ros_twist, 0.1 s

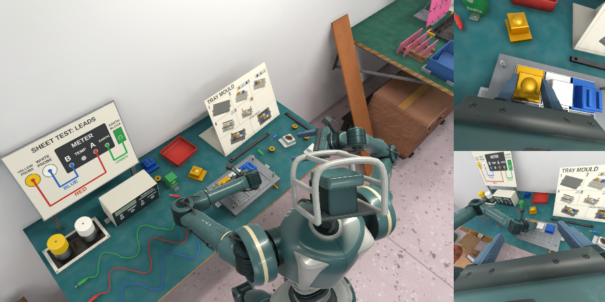R 356 -96 372, 52 66 -54, 78 -63 -1, 110. L 495 107 50, 58 23 -78, 38 -92 1, 46. Base. Camera -323 498 1362, 58 -26 -77, -37 -93 4

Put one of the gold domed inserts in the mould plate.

right_twist: {linear: {x: 0.000, y: 0.000, z: 0.000}, angular: {x: 0.00, y: 0.00, z: 0.00}}
right_gripper: {position: 0.110}
left_twist: {linear: {x: 0.000, y: 0.000, z: 0.000}, angular: {x: 0.00, y: 0.00, z: 0.00}}
left_gripper: {position: 0.061}
cmd_vel: {linear: {x: 0.000, y: 0.000}, angular: {z: 0.00}}
